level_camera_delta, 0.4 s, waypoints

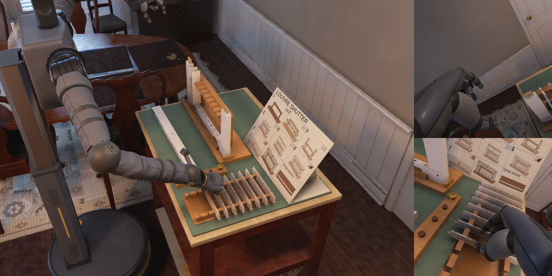R -6 1108 1070, -15 94 31, 93 3 36, 6, tips 15 32 124, 16 62 125, 7 43 74, -10 40 66, -22 39 60. L -238 698 1766, 31 94 15, -84 35 -41, 43, tips 15 -7 124, 15 -86 125, 6 -43 74, -10 -40 66, -22 -39 59. Base. Camera 1191, -1 63 78, 100 1 0

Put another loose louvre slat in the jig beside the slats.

R498532501500500500501t500501500i499500500m500500500r500500500l500500500 L500500500500500500501t500500500i500500500m500500500r500500500l500500500
